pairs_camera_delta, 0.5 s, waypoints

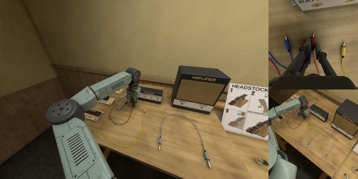R 0 111 670, 3 82 57, 90 23 -38, 10. Base. Camera 463, 0 -85 -52

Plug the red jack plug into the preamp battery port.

position x=+5 y=-35 z=-16 rotation rx=-0.1 ry=-1.2 rz=-0.8 grip=-10
